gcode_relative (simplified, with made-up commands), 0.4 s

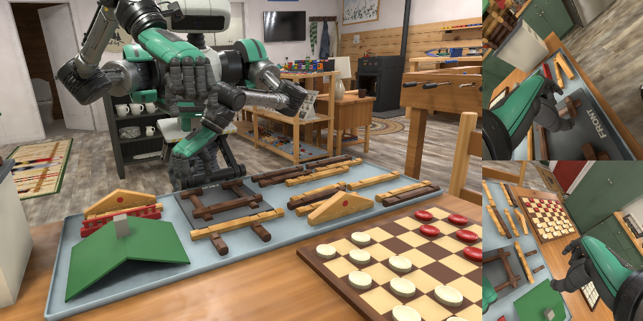R 697 -194 256, 0 0 -100, 82 57 0, 42, tips 15 8 125, 15 86 126, 6 44 74, -10 40 66, -22 39 59. L 521 -171 59, 0 -1 -100, 1 100 -1, 40, tips 15 -9 124, 15 -84 125, 6 -44 74, -10 -40 66, -22 -40 59. Base. Camera 1216 -326 340, -88 36 -32, 40 91 -6

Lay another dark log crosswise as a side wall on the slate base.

T1 G91 G1 X0.0 Y0.0 Z0.0 A0.0 B0.0 C0.0 S41.9
T2 G91 G1 X37.6 Y60.0 Z13.6 A0.0 B0.0 C13.1 S16.0
T2 M100 (thumb) 0.1 -12.6 0.1
T2 M100 (index) 0.1 10.7 0.1
